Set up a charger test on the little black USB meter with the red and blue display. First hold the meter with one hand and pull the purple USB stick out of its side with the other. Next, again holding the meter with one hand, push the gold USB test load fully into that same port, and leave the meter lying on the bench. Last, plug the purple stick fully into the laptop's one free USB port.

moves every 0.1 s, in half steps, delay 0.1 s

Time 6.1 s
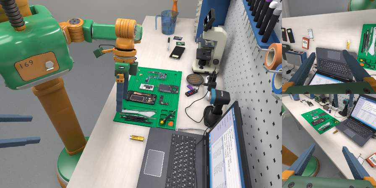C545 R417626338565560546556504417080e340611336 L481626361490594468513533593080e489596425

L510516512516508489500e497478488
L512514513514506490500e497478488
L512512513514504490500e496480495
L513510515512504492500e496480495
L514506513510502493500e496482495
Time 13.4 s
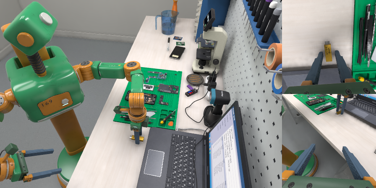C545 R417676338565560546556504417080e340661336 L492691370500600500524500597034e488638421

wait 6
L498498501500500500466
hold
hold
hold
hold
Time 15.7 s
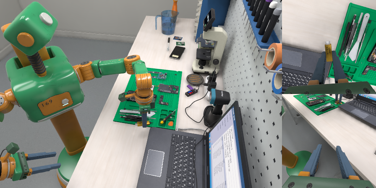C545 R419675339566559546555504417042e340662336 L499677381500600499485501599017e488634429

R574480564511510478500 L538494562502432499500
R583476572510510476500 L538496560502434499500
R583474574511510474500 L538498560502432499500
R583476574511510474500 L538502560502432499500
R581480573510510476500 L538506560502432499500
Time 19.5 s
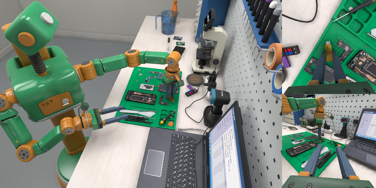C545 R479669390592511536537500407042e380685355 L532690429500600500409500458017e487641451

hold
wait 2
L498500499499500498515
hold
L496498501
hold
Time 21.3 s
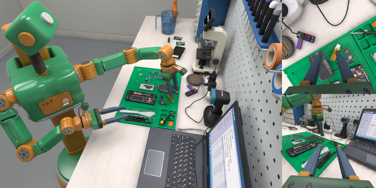C545 R479669390592511537537500407042e380685355 L538681430527596498444514418040e483643459

L532492512489432468500
L537498512489432468500
L539504514491434467500
L541510511491434467500
L539510512489436470500
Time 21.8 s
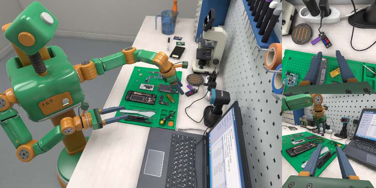C545 R479669390593511536537500407042e380685355 L548680433552584515508513401040e483644459

L528508511491452476500
L517504508495466481500
L507502504497482490500
hold
hold
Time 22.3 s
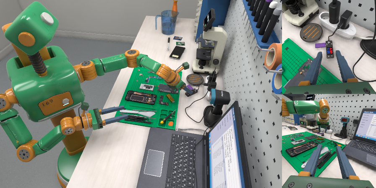C545 R479669390593511536537500407042e380685355 L556682435559575531547500412040e486644453

hold
L498500501
L501504502
L503508503
L503508503
L502508501
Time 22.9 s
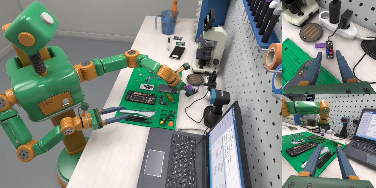C545 R479669390592511536537500407042e380685355 L557683435558575531547500412040e486644453

L501508502
L503508503499500498500
L504506505
L503506503
L502508501
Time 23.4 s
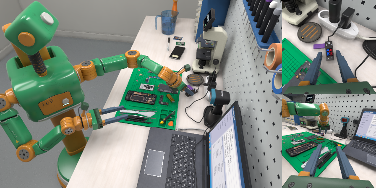C545 R479669390592511536537500407042e380685355 L558686436559575531547500412040e486644453

L501508504502498499500
L501508504
L502508501
L500506500
L496506501
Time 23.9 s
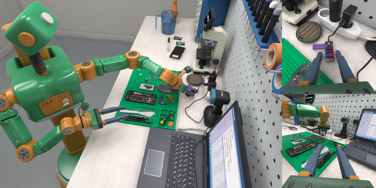C545 R479669390593511536537500407042e380685355 L559688436559574532548501412040e486645452

L496506501
L498506501
L498498501
hold
hold
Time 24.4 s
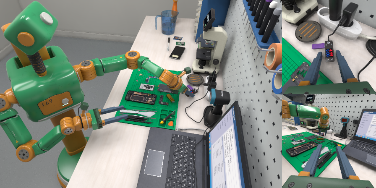C545 R479669390593511536537500407042e380685355 L559689437559574533548501412040e486645452

hold
hold
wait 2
L498498501499500498460
hold
hold
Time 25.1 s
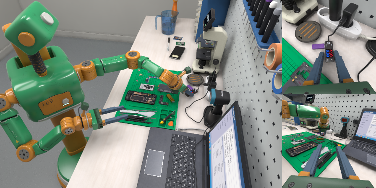C545 R479669390592511536537500407042e380685355 L560689437559574532548500412024e486645452

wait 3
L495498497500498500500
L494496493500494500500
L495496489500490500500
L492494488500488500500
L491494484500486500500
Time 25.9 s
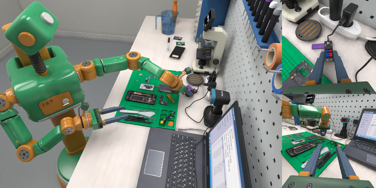C545 R479669390592511536537500407042e380685355 L559689435557574535552500414024e487645450

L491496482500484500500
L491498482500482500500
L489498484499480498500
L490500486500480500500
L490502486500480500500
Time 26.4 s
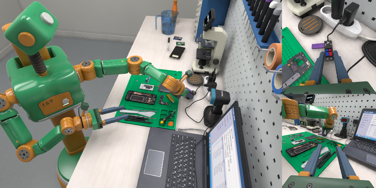C545 R479669390593511536537500407042e380685355 L557688431551574543565500424025e489644440

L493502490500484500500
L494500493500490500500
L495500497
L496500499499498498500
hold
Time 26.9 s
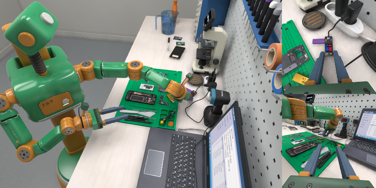C545 R479669390593511536537500407042e380685355 L556689428545574549574500432026e489644431

hold
L496498501500500500518
hold
hold
hold
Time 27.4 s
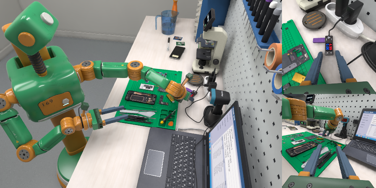C545 R479669390592511536537500407042e380685355 L556689428545574550574500433042e489645431

hold
L496490499
L496480499
L495468497500502500500
L494460500502508499500
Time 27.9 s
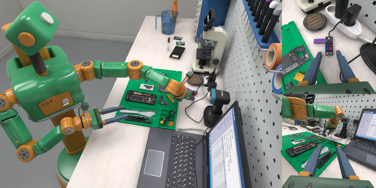C545 R479669390592511536537500407042e380685355 L556686428545574549574500433042e489644431

L496464507502522499500
L496476516500538500500
L498488523500556500500
L499496527500566500500
L497500528500570500500
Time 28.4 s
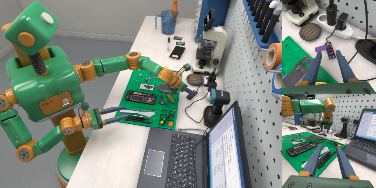C545 R479669390592511537537500407042e380685355 L556680431560574531546500411042e488643447

L496498528500572500500
L496498528500572500500
L493498527500570500500e451520555
L493498527499570498500
L492498523499570498500
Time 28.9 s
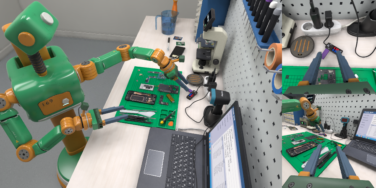C545 R479669390592511537537500407042e380685355 L555680438565575487480500402042e474647471

L490502517501566498500
L492504508501560498500
L492506500501546498500
L493504496499530498500
L495502497502516499500
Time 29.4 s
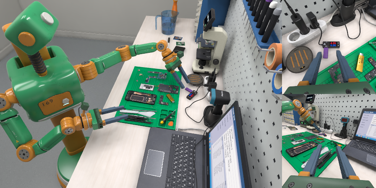C545 R479669390592511536537500407042e380685355 L554681441550574455433500426042e473648472

hold
hold
hold
L498500501500500500492
L501504502498500499500
L502506501
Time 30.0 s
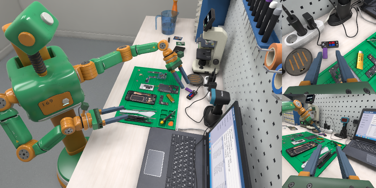C545 R479669390593511536537500407042e380685355 L554681441548574453430500429034e475648471

L502506501499500498500
L504506501499502498500
L502508501
L502506499498500499500
L502506501497500497500
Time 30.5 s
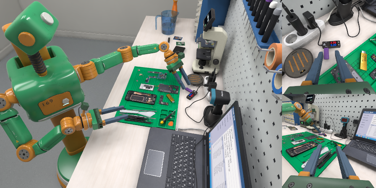C545 R479669390592511536537500407042e380685355 L555684441548573452429500429034e475648470

L502506501
L502508501499502498500
L504506501
L504506501499500498500
L502506501499500496500
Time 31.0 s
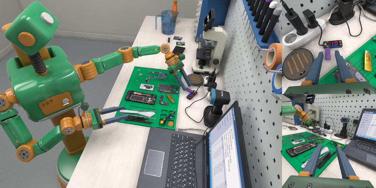C545 R479669390593511536537500407042e380685355 L557686442549571450428500430034e476648469

L501506502498502499500
L501506502498502499500
L502506499
L500506500
L498506501
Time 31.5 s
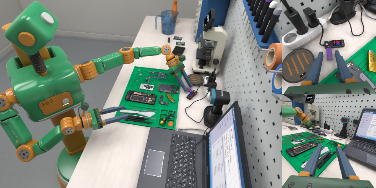C545 R479669390592511536537500407042e380685355 L559688442549570448428500431034e478649467

L496504501
L496504499
L496506499
L496498499
hold
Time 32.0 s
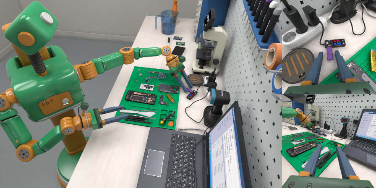C545 R479669390593511536537500407042e380685355 L559689442550569448428500431035e478649467

hold
hold
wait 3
L496498499500500500466
hold
hold
